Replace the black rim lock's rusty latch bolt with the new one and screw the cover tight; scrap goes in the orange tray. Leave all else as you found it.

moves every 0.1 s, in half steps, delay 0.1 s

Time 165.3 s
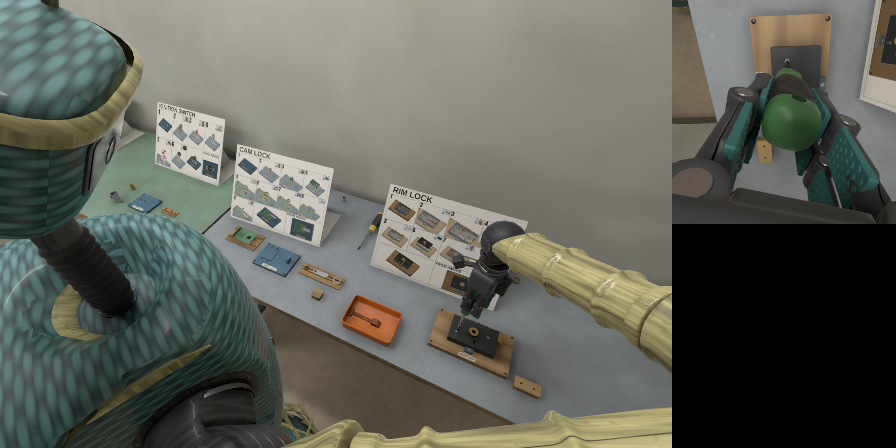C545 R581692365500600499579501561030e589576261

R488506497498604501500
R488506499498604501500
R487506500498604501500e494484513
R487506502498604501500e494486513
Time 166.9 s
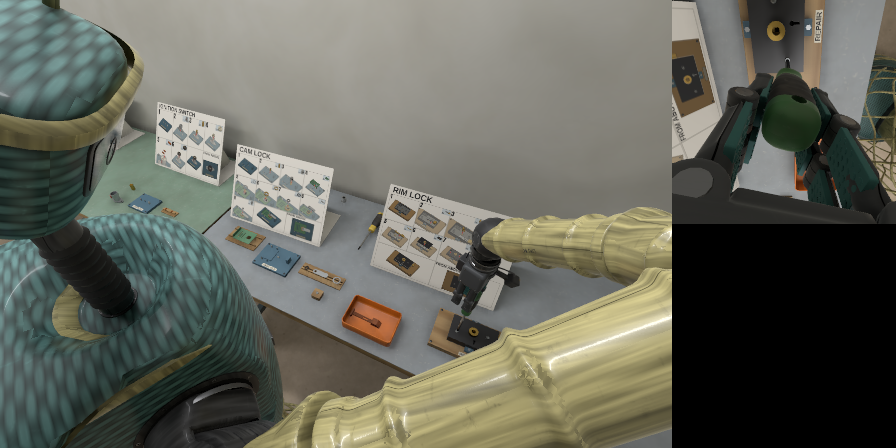C545 R577692371499600502421500439030e577552281

R502488501500518500500
R497486497498456499500
R492492493500410500500
R493500489500392500500
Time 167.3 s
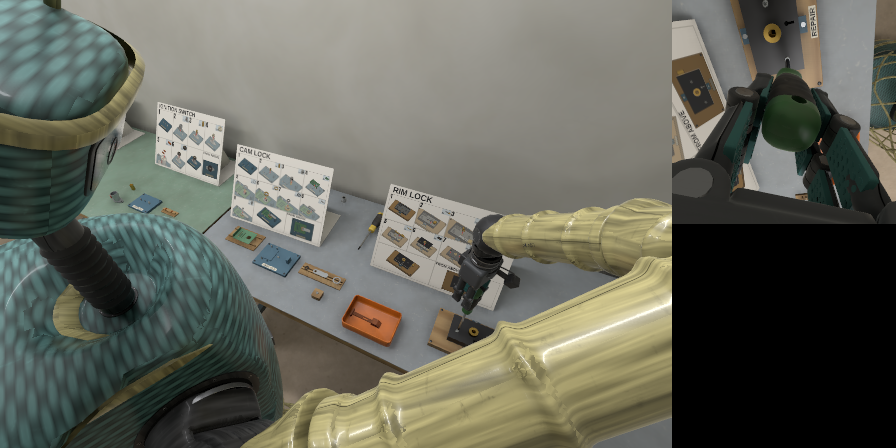C545 R577690371499600501424500435030e575549282

R495500488500392500500
R497500491500394500500
R498498491502396501500
R501500490502396501500
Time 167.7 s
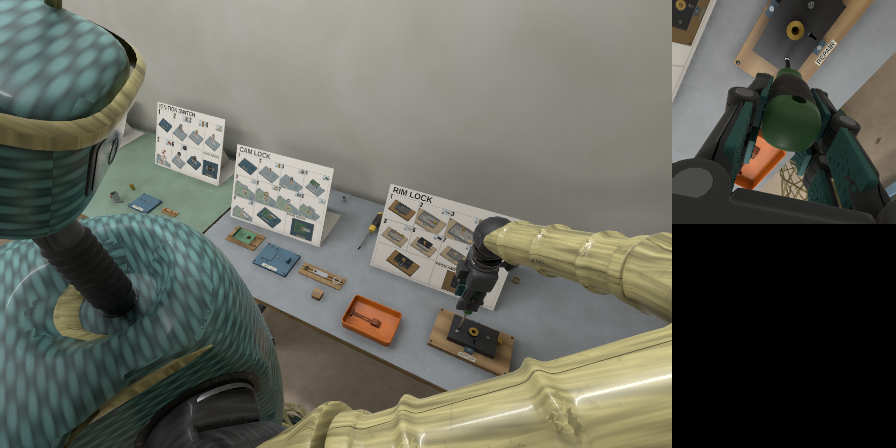C545 R576690368498600500494500400030e581558273

R503500488502396501500
R505500489500398500500
R506500493501396498500
R508500494501396498500
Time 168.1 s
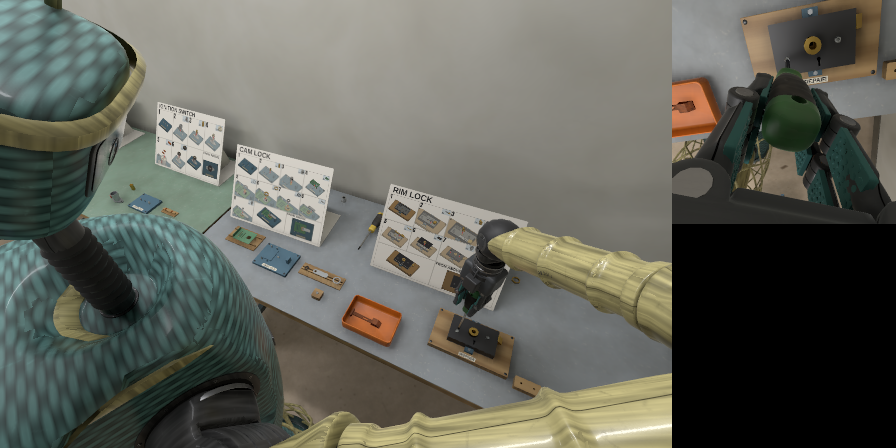C545 R577690366498600499566501424030e585565266

R509500497500398500500
R511500497500398500500
R513500500502396501500
R512498501502396501500
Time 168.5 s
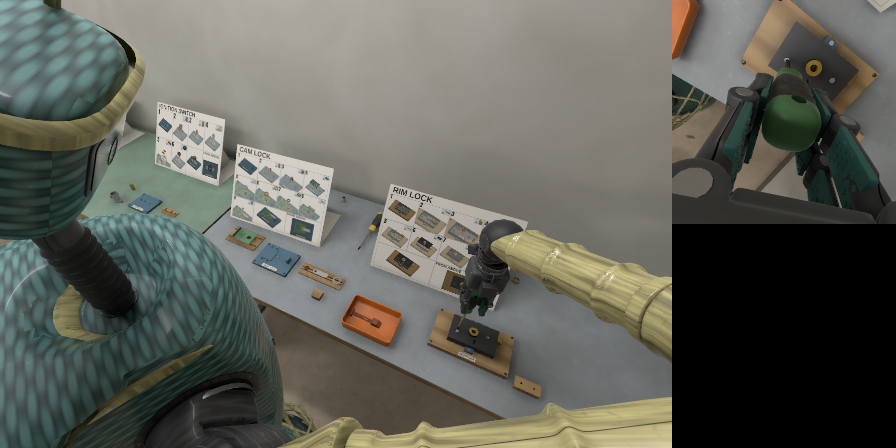C545 R579690365499600498600501492030e588571262

R509498505501398498500
R508500507501396498500
R508500509500396500500
R505500510500398500500
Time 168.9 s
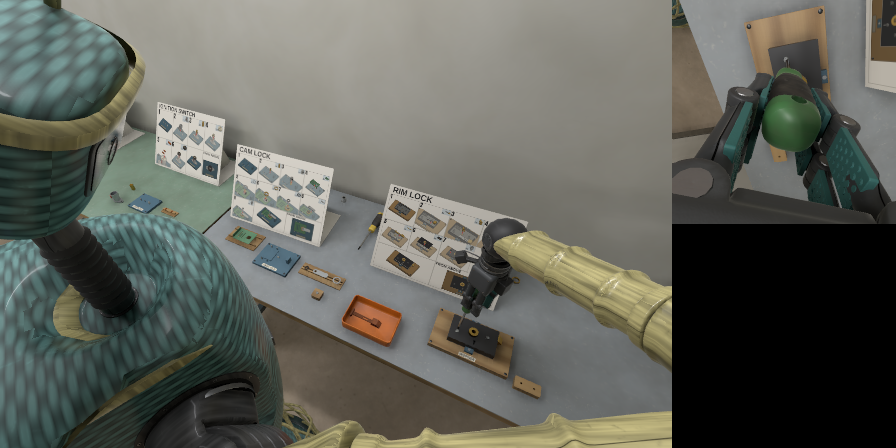C545 R582690366500600498577501564030e589576260

R505500510502396499500
R503498511502396499500
R500500513500396500500
R498500514500396500500
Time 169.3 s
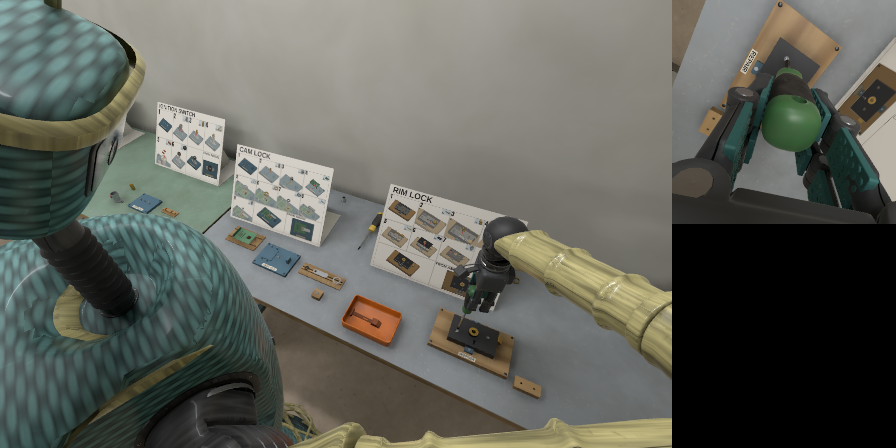C545 R583690368501600499510501600030e591579260

R496500513500398500500
R495498509501404498500
R496498505501440498500
R498500501500478500500
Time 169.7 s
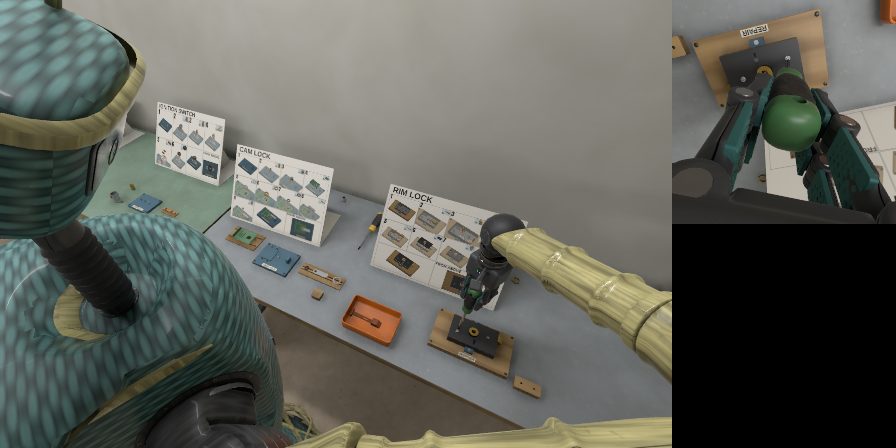C545 R583690370502600500442501582030e591582261

R498500501
hold
hold
R496502499502500501500
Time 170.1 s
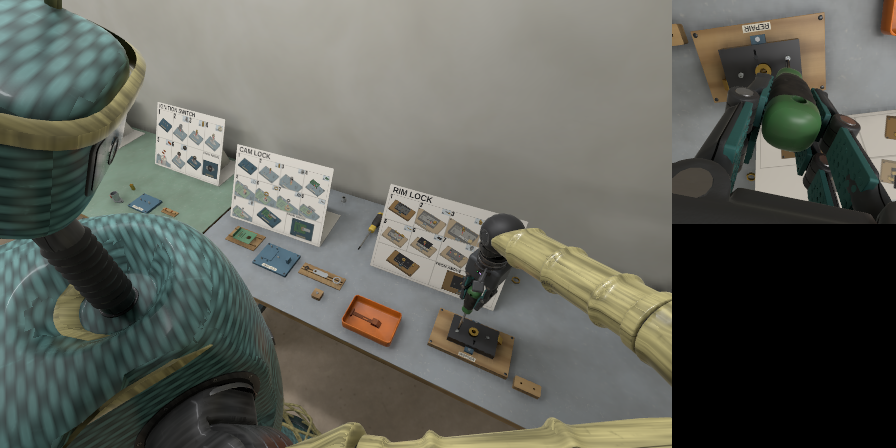C545 R582690370502600500439501579030e591583261

R494508498
R496510499
R498510499501508498500
R501508496500544500500
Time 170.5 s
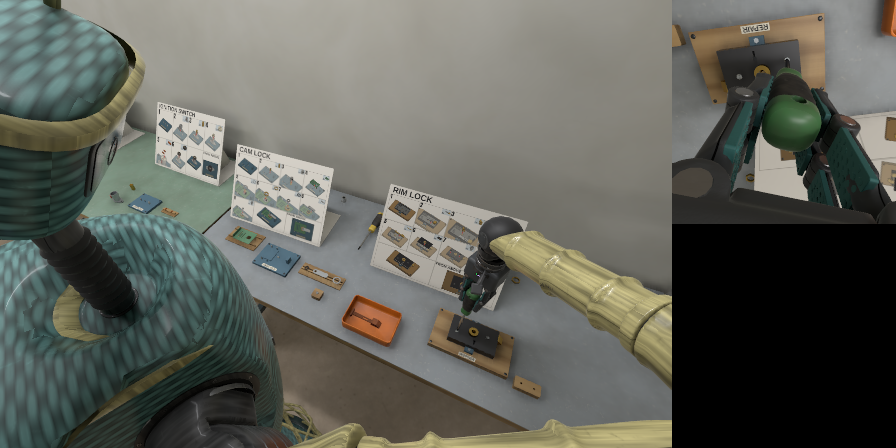C545 R582692370502600501439501579030e592583261

R502506492501582502500
R503506490501600502500
R501506490499604502500e499494498
R499506489499604502500e499496498
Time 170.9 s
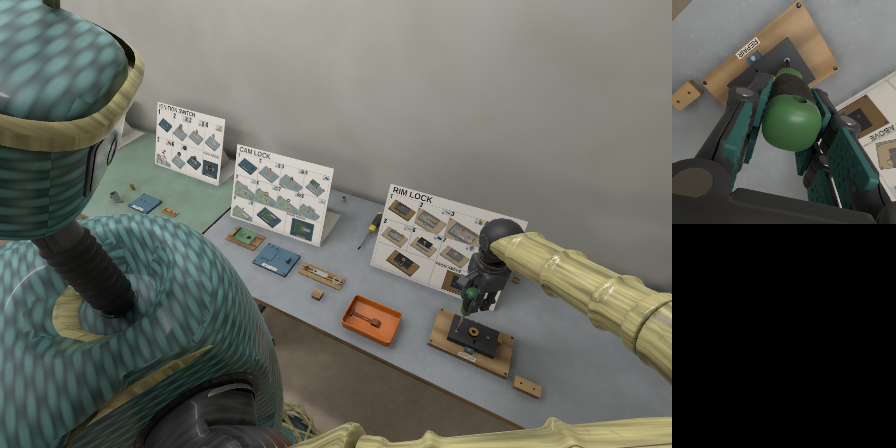C545 R582692368503600500494500600030e591581261

R497506491499604502500e498492499
R495506490499604502500e497490503
R492506491499604502500e497488503
R490506491499604502500e495486503
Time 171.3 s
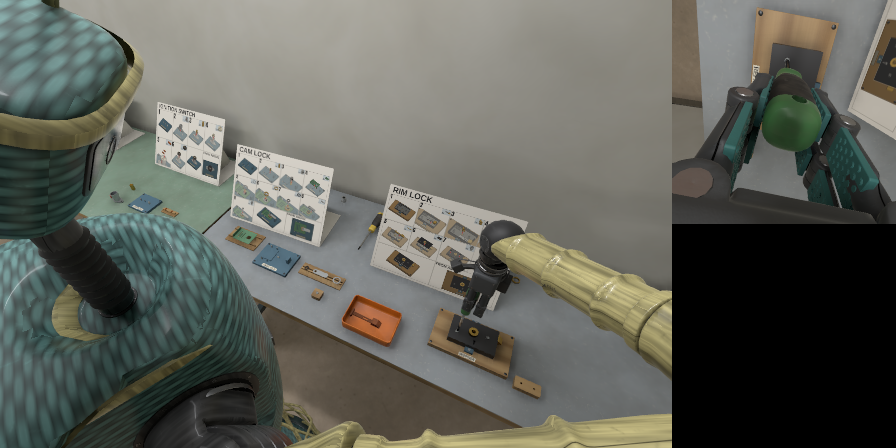C545 R582692366501600498565500576030e590579261

R489506495499606502500e496488505
R488506497499606502500e496488507
R488506499499604502500e495486509
R487506500499604502500e495486511
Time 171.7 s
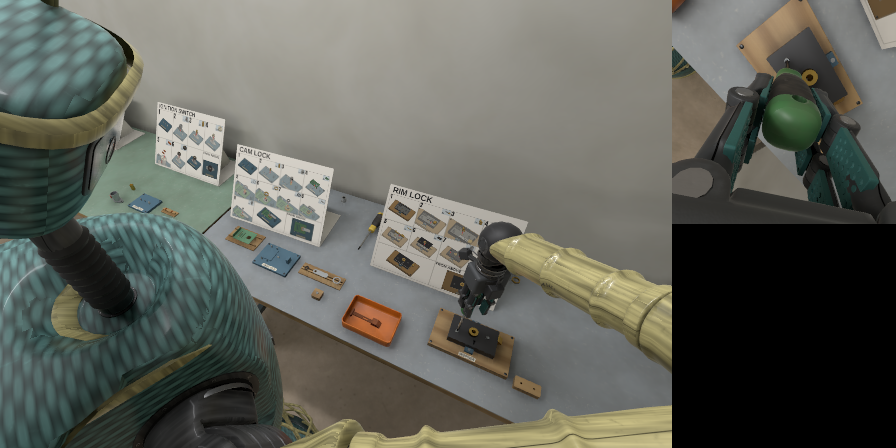C545 R579692365500600498600500508030e589575262

R487506502499604502500e494484513
R488506505499604502500e493484517
R489506507499604504500e493484517
R491506508499606504500e492482519
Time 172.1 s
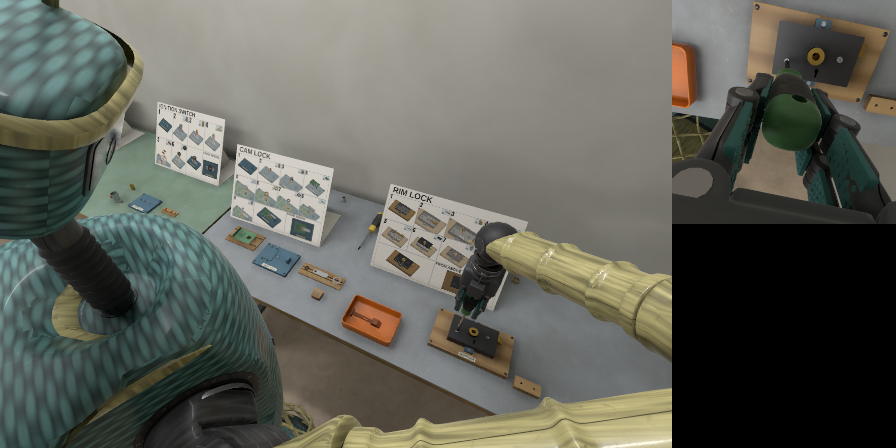C545 R577692366499600499577500436030e588571264

R491506510499606502500e491480522
R495506511499604502500
R497506512499604504500
R499506512499606504500
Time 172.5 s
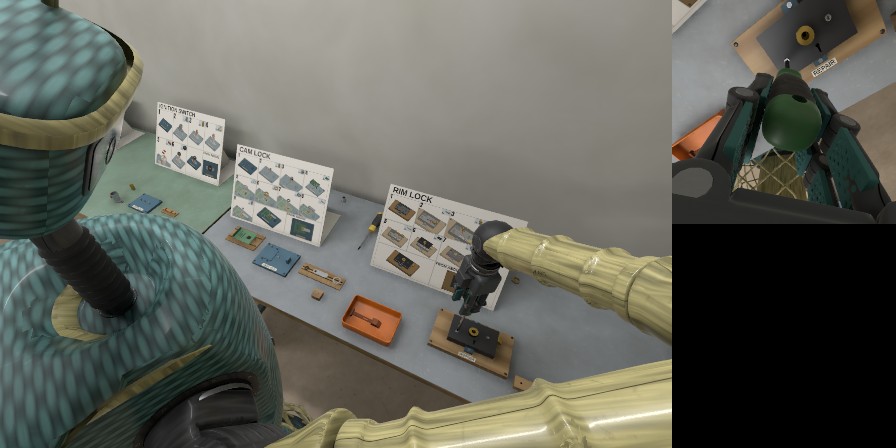C545 R576692368498600500509500400030e585565269

R500506513499606502500
R503506511499608502500
R505506510499610502500
R508504509500606500500
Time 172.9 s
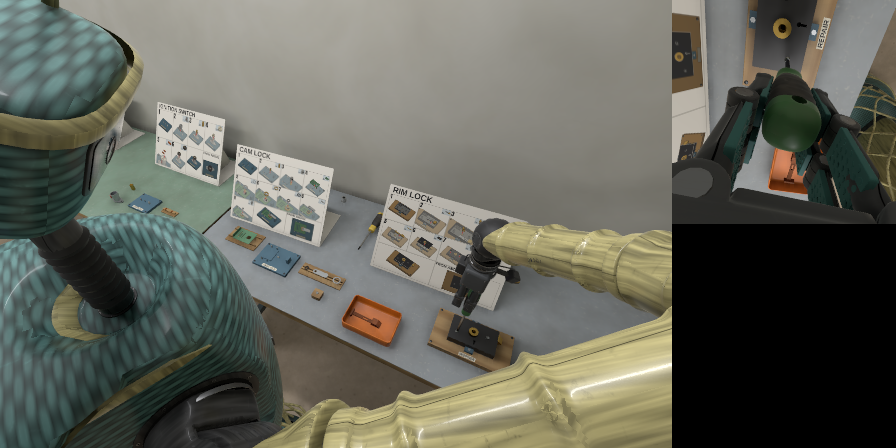C545 R576692370498600502435500424030e582558275

R505496506500570500500
R502488501500522500500
R497486497500464500500
R492492493500418500500
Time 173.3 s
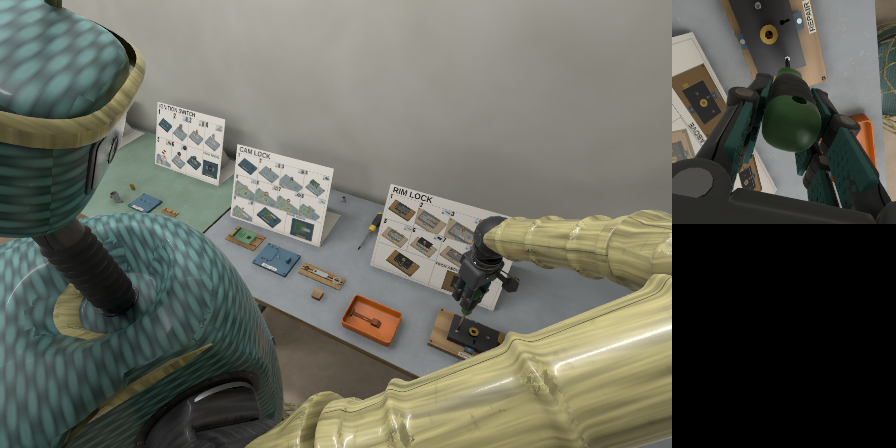C545 R577690371499600502413500451030e578552279

R492498491500396500500
R494500492500392500500
R497502491500394500500
R499500489502396501500
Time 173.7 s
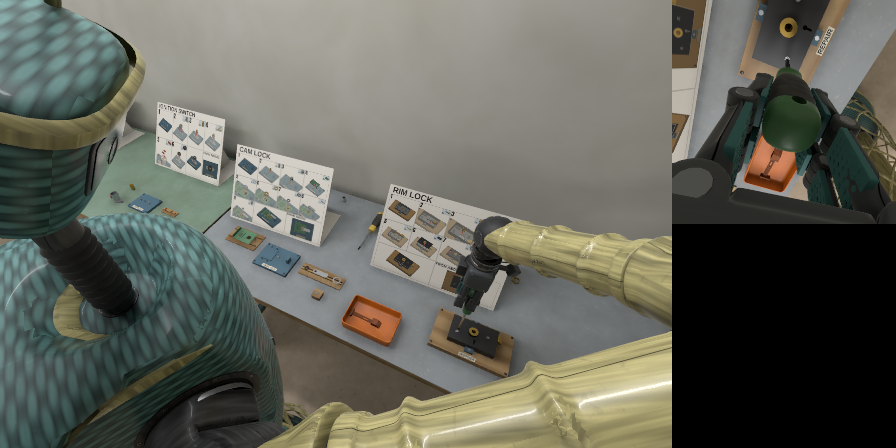C545 R576690369497600501471500404030e582560272

R501498490502396501500
R503498490501396498500
R505502491501398498500
R507500492500398500500
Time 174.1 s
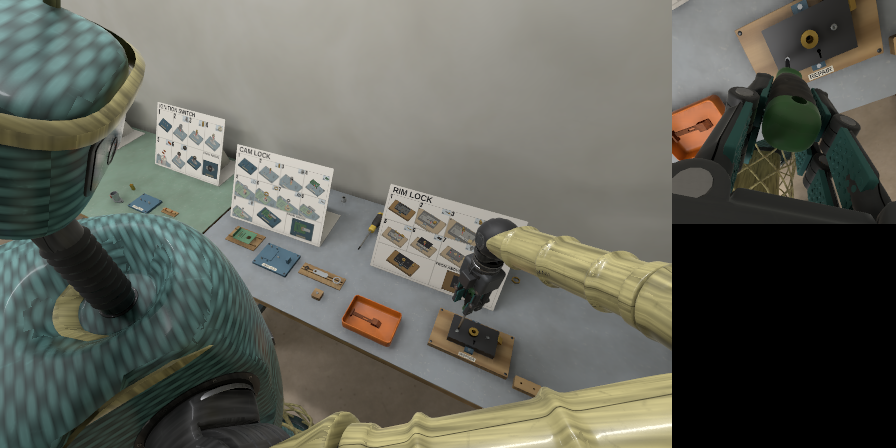C545 R576690367498600499546500411030e586566266

R509500492500396500500
R510500495500396500500
R511500497500398500500
R510498501502396501500
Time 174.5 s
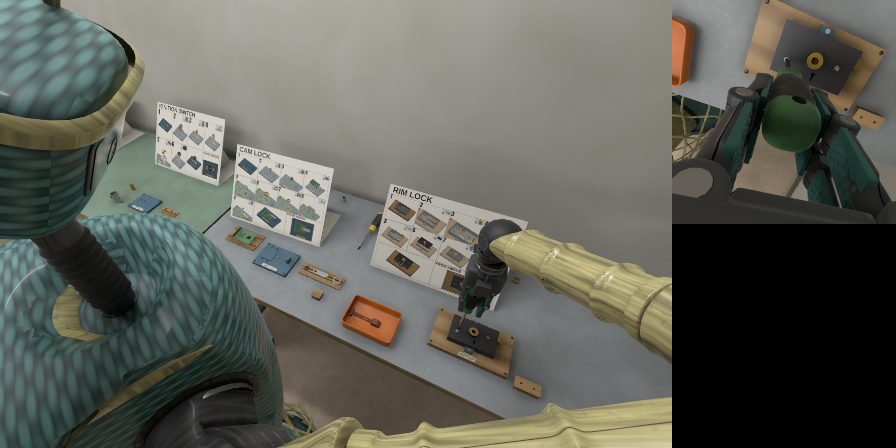C545 R579690365498600497595501469030e588572263

R510500503502396499500
R510498503501396498500
R509498505501396498500
R508500509500398500500
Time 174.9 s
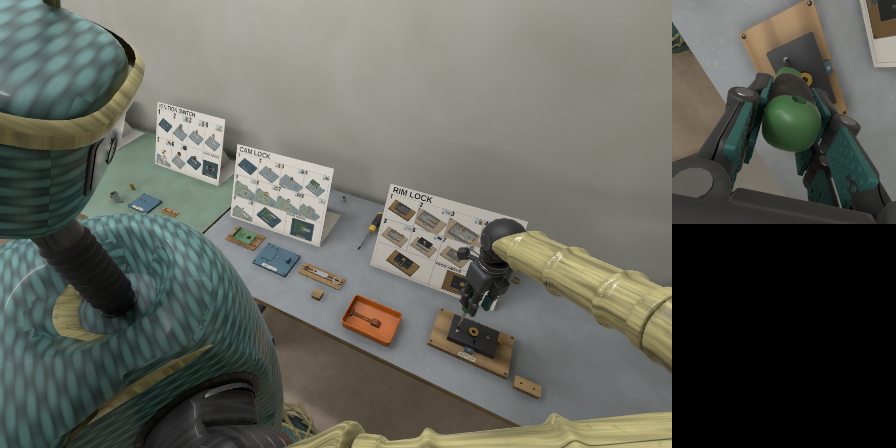C545 R581690366501600498589501545030e589576261

R507500511500398500500
R507500511501396498500
R503500511502396499500
R500498513500398500500
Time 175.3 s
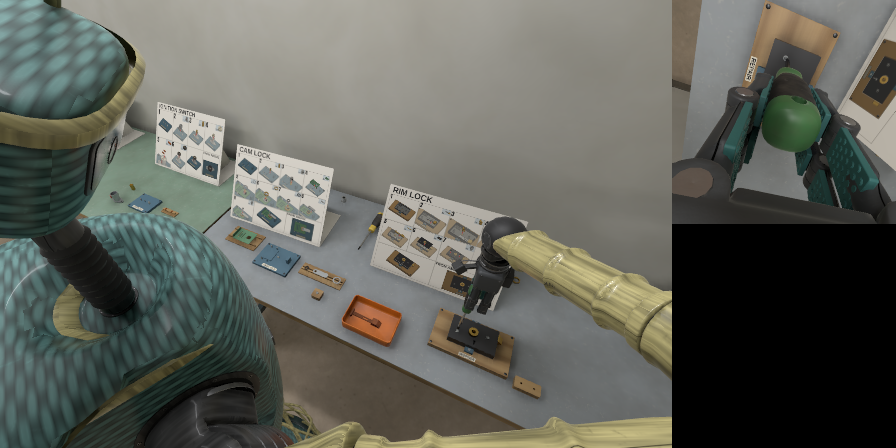C545 R583690367502600499532500595030e591579260

R500498513500396500500
R497500512500396500500
R495500511500400500500e506518495
R496500507501432498500
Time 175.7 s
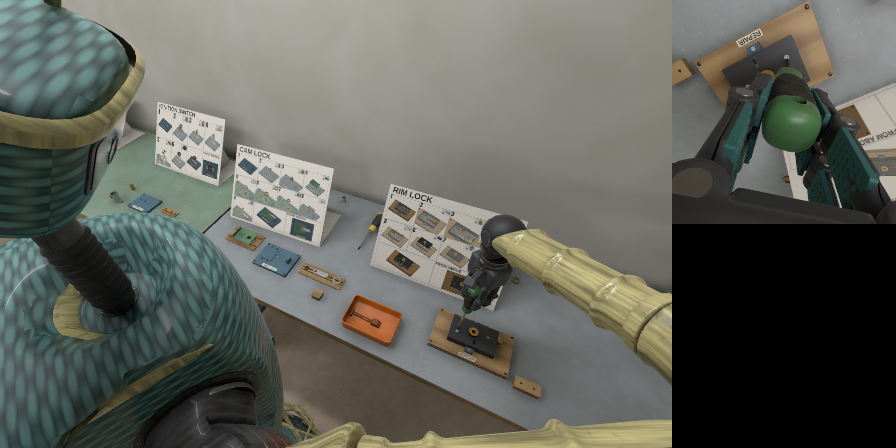C545 R583690370502600500457500590030e591582260

R497498503502474501500
R498498501502494501500
hold
hold
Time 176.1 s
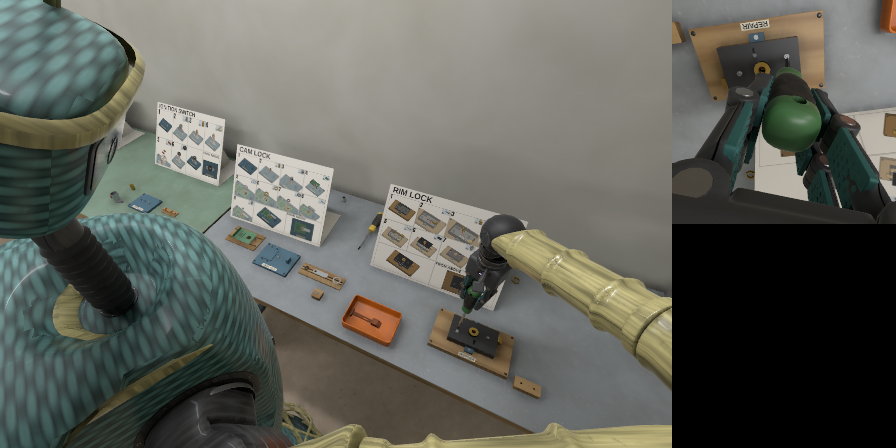C545 R582690371502600502439500579030e592584260

R498502499
R495508496
R495510496
R499510498501502498500
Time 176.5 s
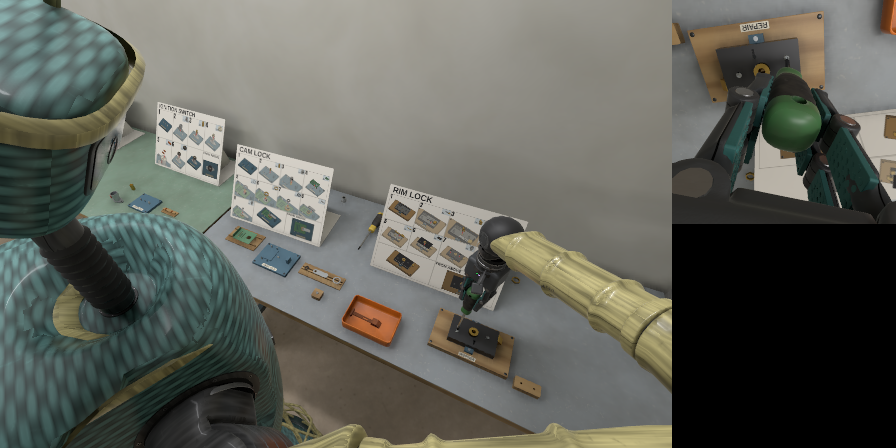C545 R582691370502600502439500579030e592585260

R501508496500534500500
R504508493500576500500
R503506490500598500500
R501506490500604500500e498494501
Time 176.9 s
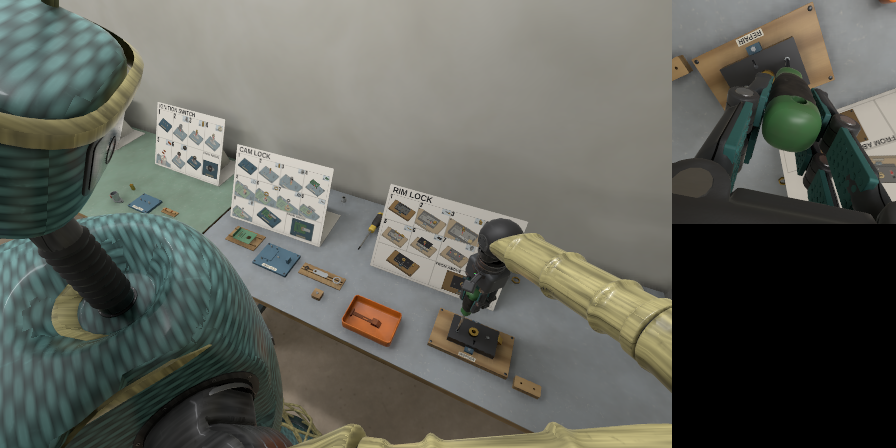C545 R582692369503600501471500596030e592584260

R499506489500606500500
R499506489499604502500
R497506491499604502500
R492506491500606500500
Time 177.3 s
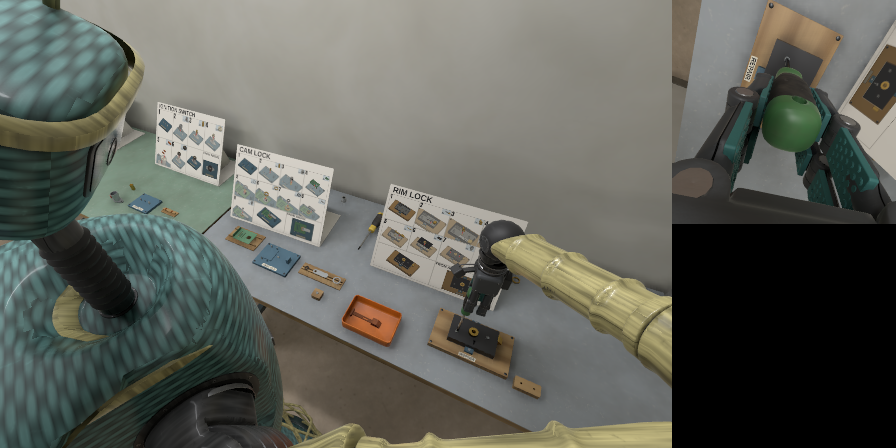C545 R582692366502600499546500589030e591581260

R490506493498606499500e498490506
R489506495500604500500
R488506497500604500500
R488506497500604500500
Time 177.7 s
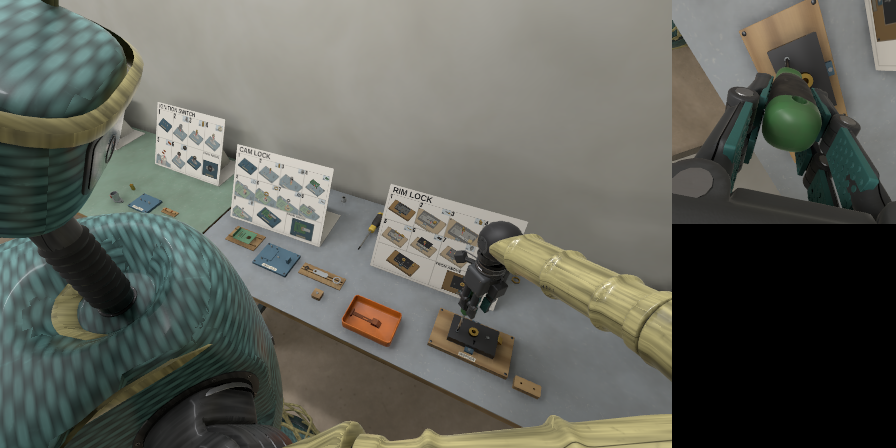C545 R580692365501600497595500530030e590578260

R489506501500604500500
R489506503499604502500
R490506505499606502500e497490512
R490506505500606500500e496492513
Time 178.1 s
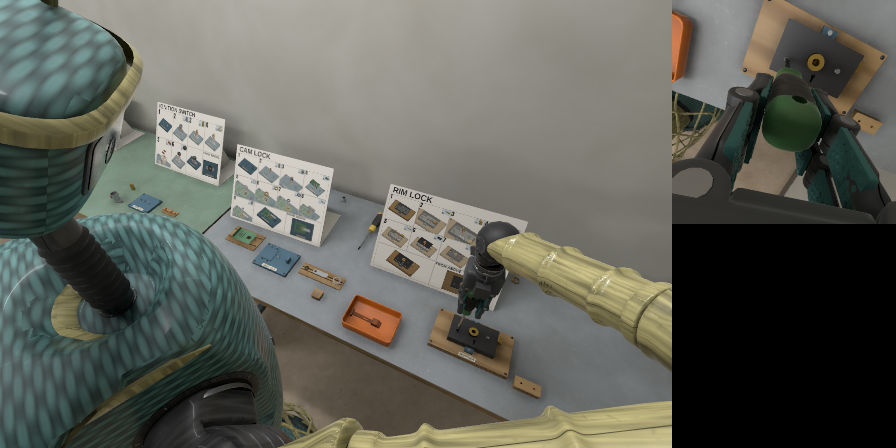C545 R578692365499600497590500455030e589575263

R491506508500604500500e494486515
R493506510499604502500
R495506511499604502500
R497506512500604500500
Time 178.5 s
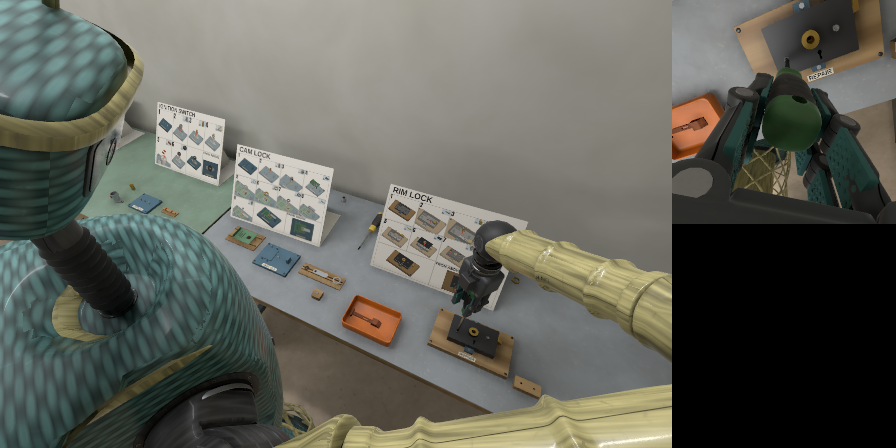C545 R576692367497600499532500405030e588571265

R499506512500606500500
R502506513500606500500
R503506511500604500500
R505506510500606500500e487476523
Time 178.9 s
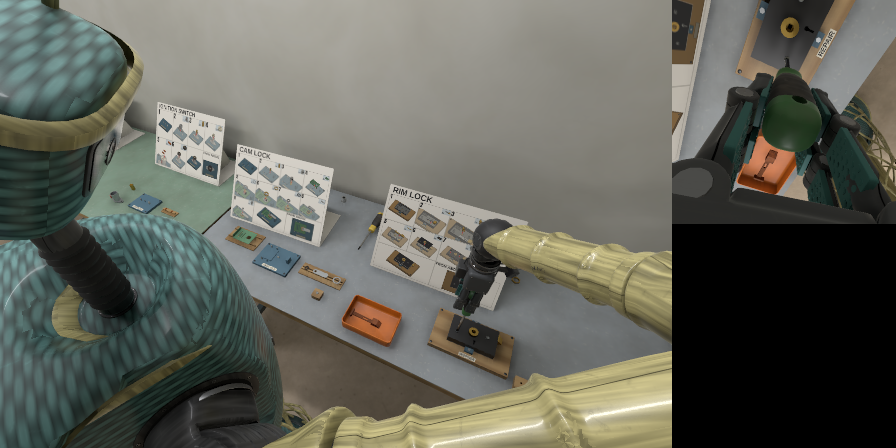C545 R576692369497600501457500410030e585565270

R508506509500608500500
R507500506500582500500
R503490503500536500500
R498486499500480500500
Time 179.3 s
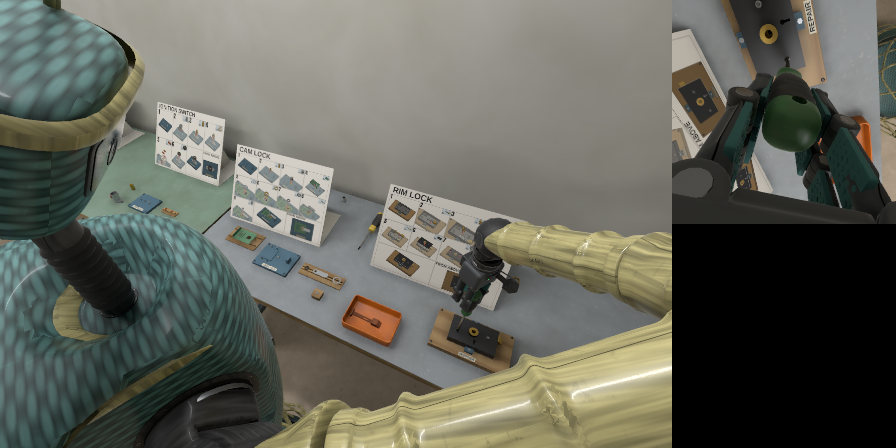C545 R577692371498600503411500454030e582559275

R493490494500430500500
R492496491500402500500
R495500490500396500500
R494500492500396500500
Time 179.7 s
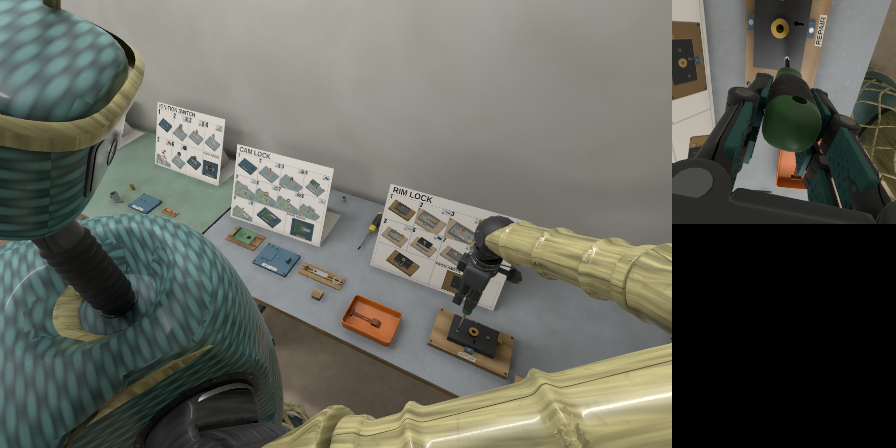C545 R577690370497600501446500416030e584562271

R497500491500396500500
R499500489500398500500
R503500490500398500500
R505500489502398501500
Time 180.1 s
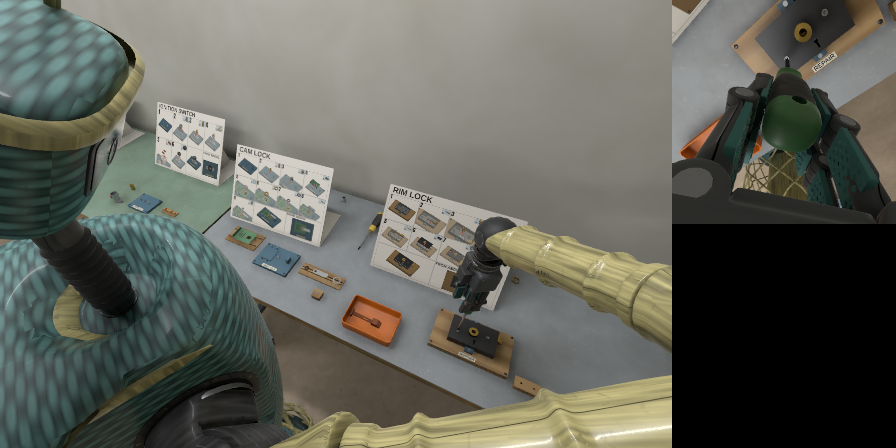C545 R576690367497600499521500402030e587568266

R507500492502396501500
R506498493500396500500
R508500494501396498500
R509500497501398498500
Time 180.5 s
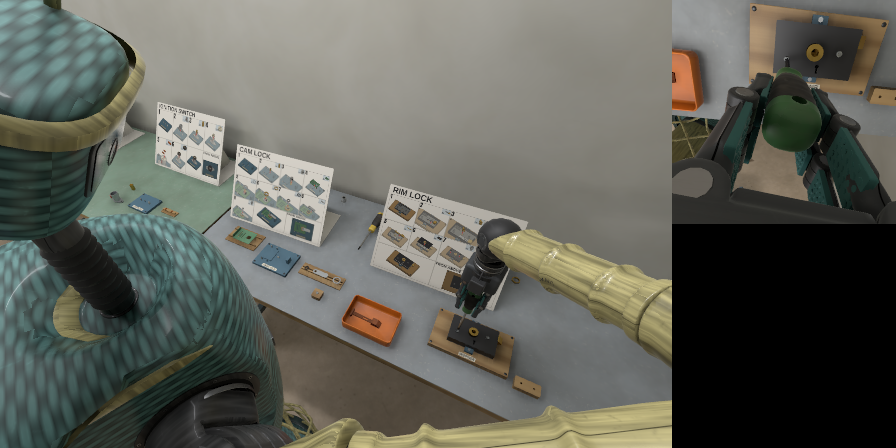C545 R578690365498600497584500445030e589574262

R511498499500398500500
R512498501500396500500
R512500501500396500500
R511500505501396498500
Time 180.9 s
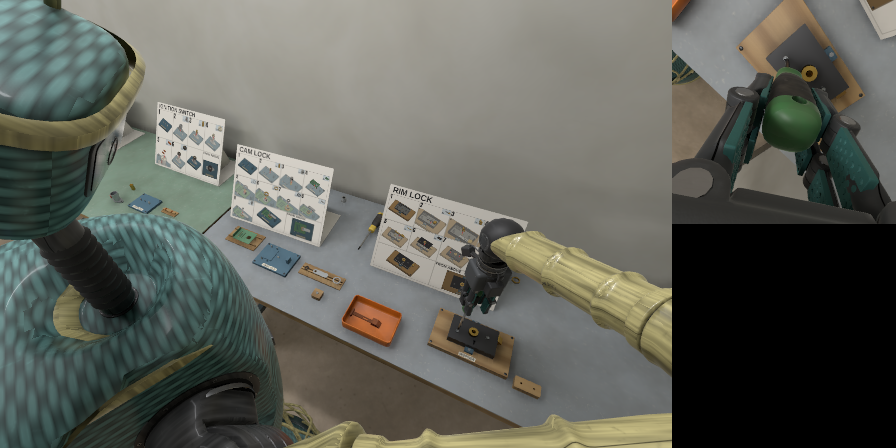C545 R580690365500600497598500519030e590577260

R508500507501398498500
R506500508500398500500
R505500512500396500500
R505498512500396500500
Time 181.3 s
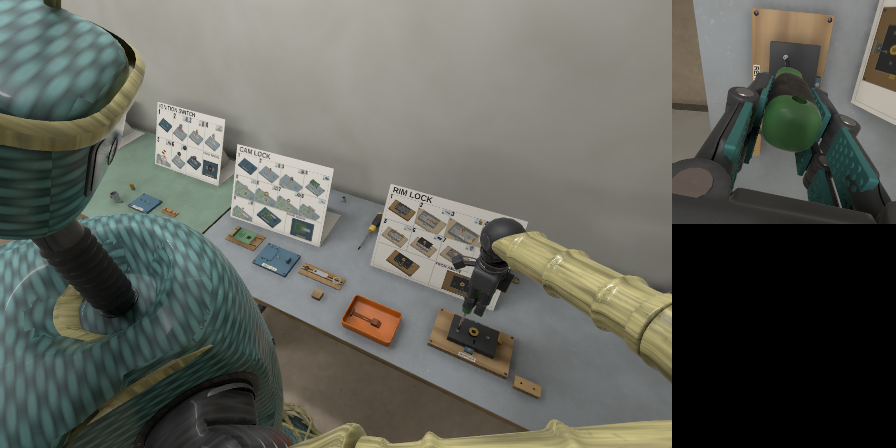C545 R582690367503600498557500582030e591580260

R503498511500396500500
R500498513500396500500e506518493
R498500514500396500500
R497500512500398500500
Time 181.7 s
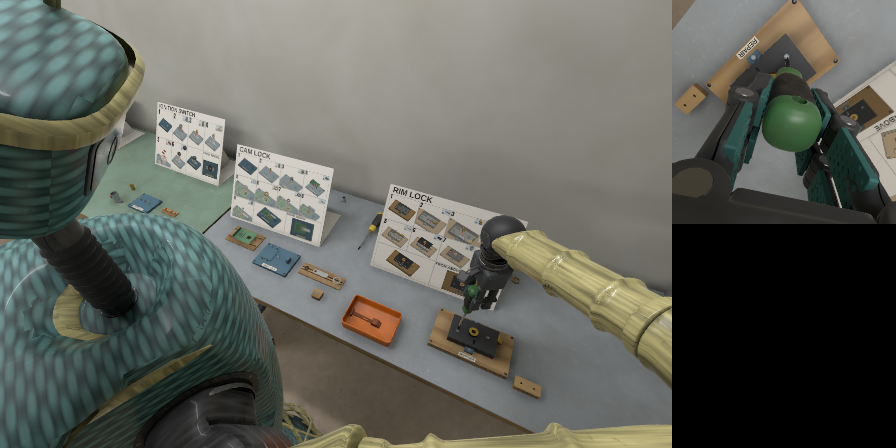C545 R583690369503600500482501598030e592583259

R495500509502416501500
R494500505502458501500
R498500501500488500500
R500498500
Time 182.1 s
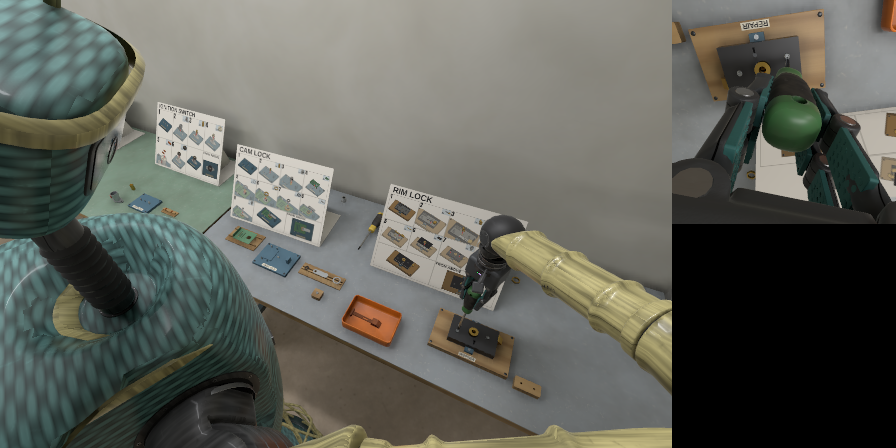C545 R582690371502600502439500579030e592586259

hold
R498500499
R495504496
R495510494
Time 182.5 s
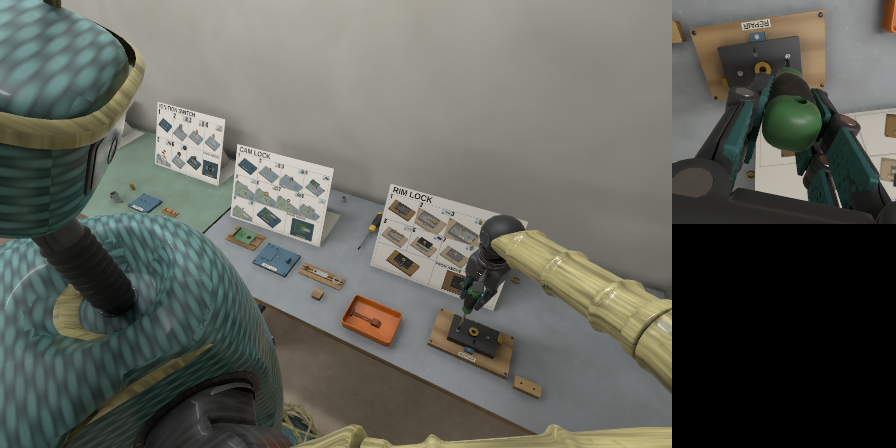C545 R582691371502600502439500579030e592585259

R497512497
R501508498502520501500
R502506494500560500500
R505506491500592500500
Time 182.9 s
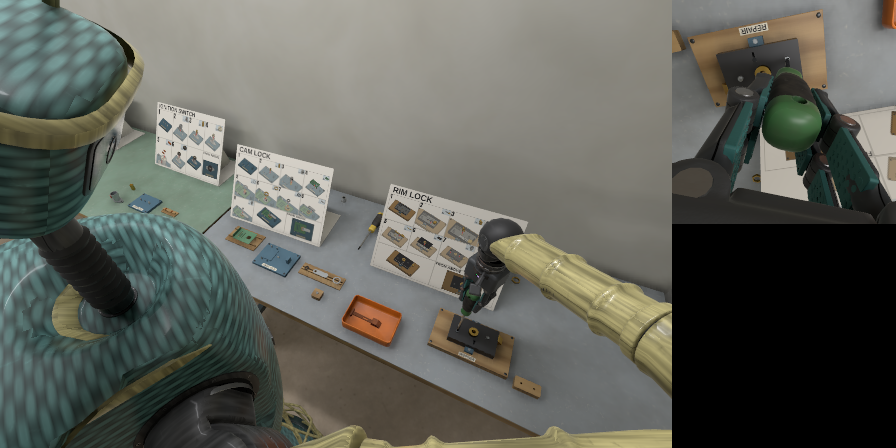C545 R582692370502600502448500586030e592586259

R503504490500602500500e499494498
R501504490500604500500e499496496
R499504489500604500500e498494499
R497504489500604500500
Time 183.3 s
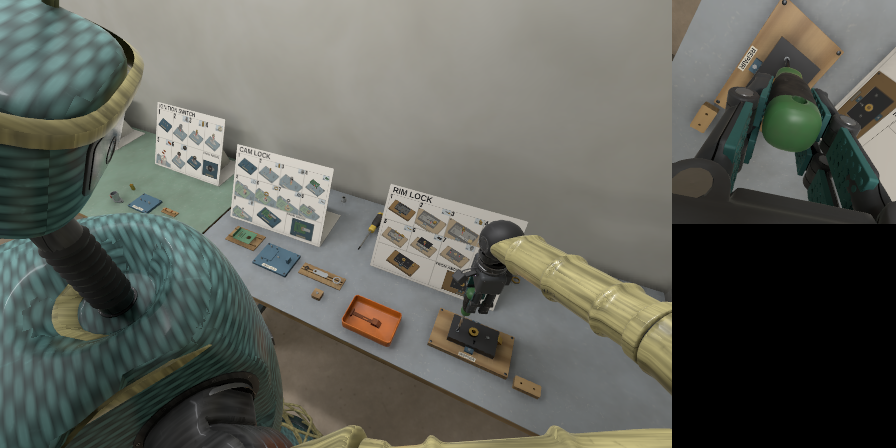C545 R582692367503600500521500598030e592584259

R495504490500604500500
R492504491498604499500
R492504493498604499500
R489504495498604499500e498492506
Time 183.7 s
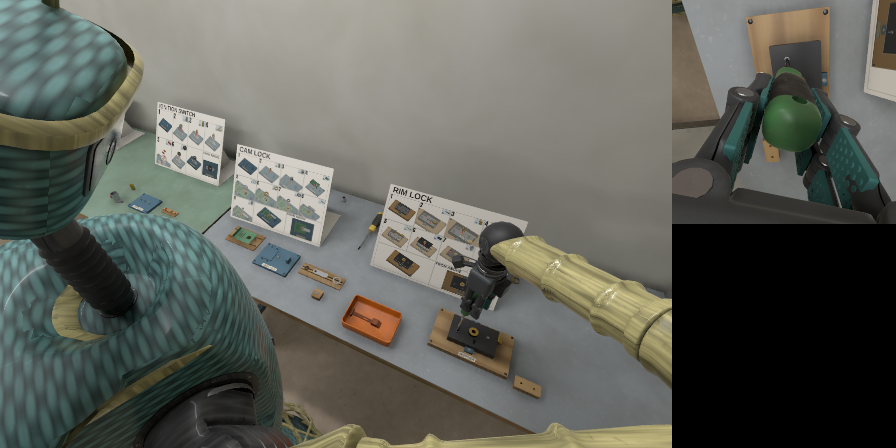C545 R581692365502600498584500555030e591581259

R488504497498604499500
R488504499500604500500
R489504501498604499500
R488504505498604499500
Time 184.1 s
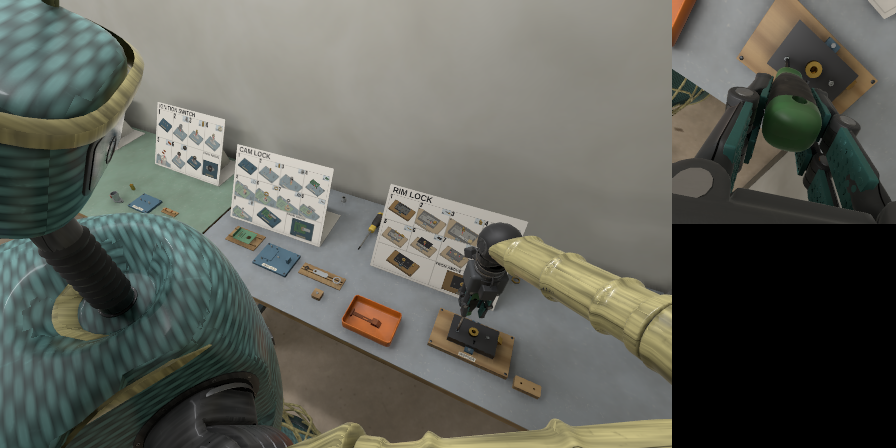C545 R579692364500600498598500481030e590579260

R489506507498606499500
R491506508498604501500e497488512
R493506508499604502500e496490513
R495506509500604500500e495486517
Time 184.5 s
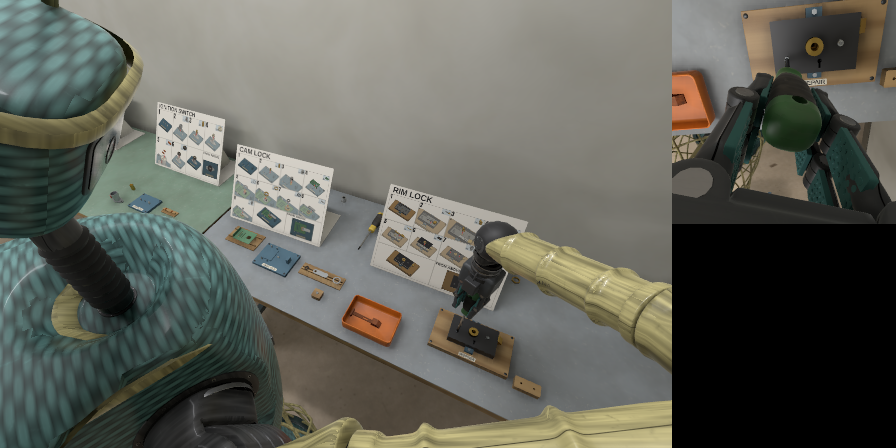C545 R577692366498600498557500417030e589575263

R497506512498604499500e494482521
R499506512498604499500e492482521
R500506513498604499500
R503506511500606500500
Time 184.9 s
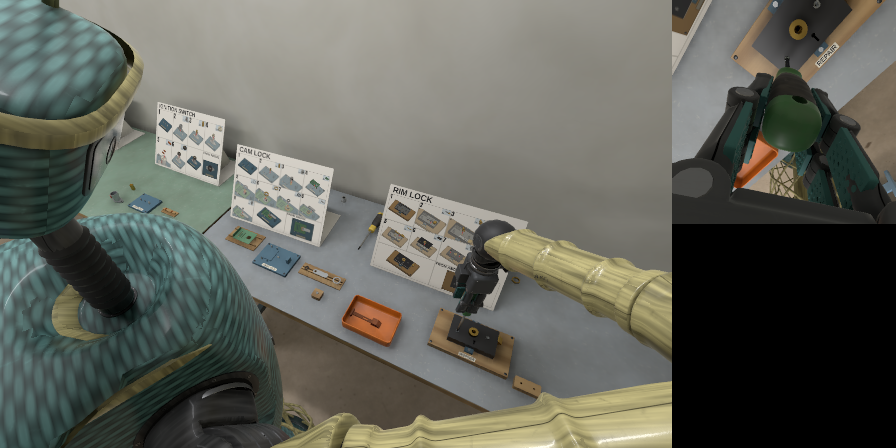C545 R576692369497600500483500402030e588571266

R505506510500606500500
R508506509500604500500
R508504509498594499500
R505494506498556499500
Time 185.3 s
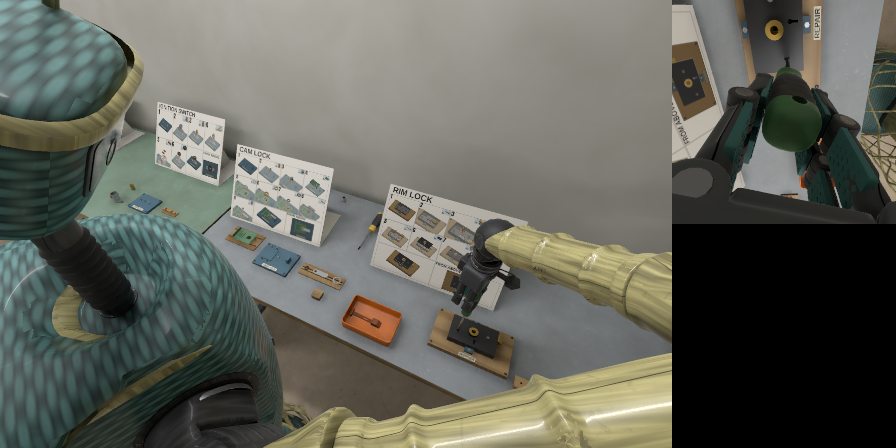C545 R577692371498600503419500442030e585565270

R500486500500510500500
R495486496501456498500
R492492493501416498500
R492500491500400500500
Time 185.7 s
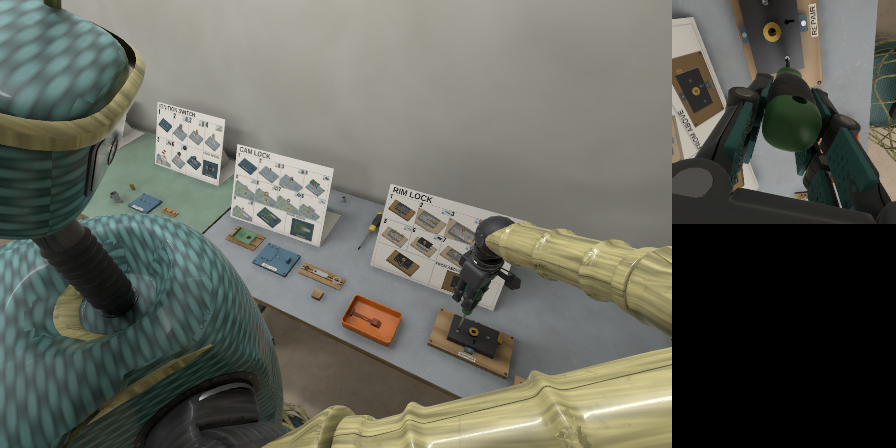C545 R577690370498600502423500436030e584563270

R494502492499396502500
R497500491500396500500
R499498489501398498500
R499498489500398500500e512528481
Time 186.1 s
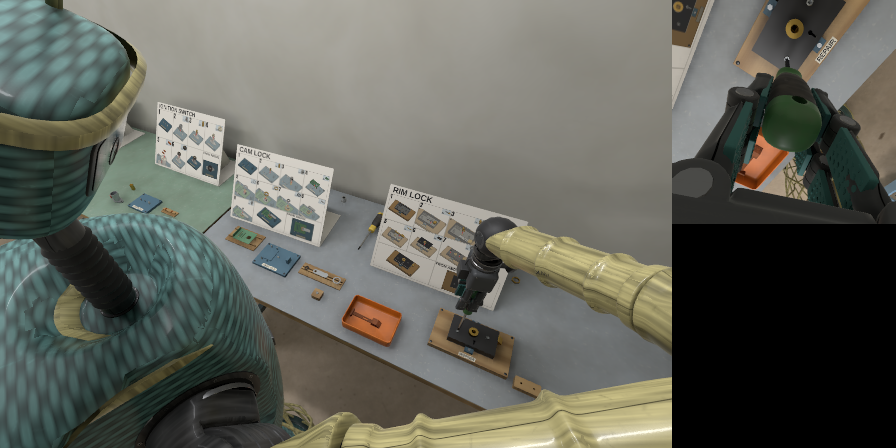C545 R576690368497600500490500400030e587569266

R503500488500396500500
R507500490500396500500
R507500492500398500500
R506498493501398498500
